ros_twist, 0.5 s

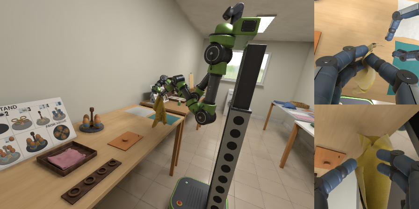R 554 -60 1047, -29 41 -87, -82 -58 0, 28, tips 0 -23 145, 12 22 146, -12 22 146. L 488 14 1122, 67 0 -74, 7 -100 6, 0, tips 0 5 145, 12 -6 147, -12 -4 148. Base. Camera 26 1184 1381, 37 -89 -26, -91 -41 11

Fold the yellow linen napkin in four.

right_twist: {linear: {x: -0.024, y: 0.023, z: -0.005}, angular: {x: 0.00, y: 0.00, z: 0.00}}
right_gripper: {position: 0.028}
right_thumb: {thumb_x: 0.000, thumb_y: -0.002, thumb_z: 0.002}
right_index: {index_x: 0.000, index_y: 0.000, index_z: 0.003}
right_middle: {middle_x: 0.000, middle_y: 0.000, middle_z: 0.003}
left_twist: {linear: {x: 0.000, y: 0.000, z: 0.000}, angular: {x: 0.00, y: 0.00, z: 0.00}}
left_gripper: {position: 0.000}
left_thumb: {thumb_x: 0.000, thumb_y: 0.000, thumb_z: 0.000}
left_index: {index_x: 0.000, index_y: 0.000, index_z: 0.000}
left_middle: {middle_x: 0.000, middle_y: 0.000, middle_z: 0.000}
cmd_vel: {linear: {x: 0.000, y: 0.000}, angular: {z: 0.000}}
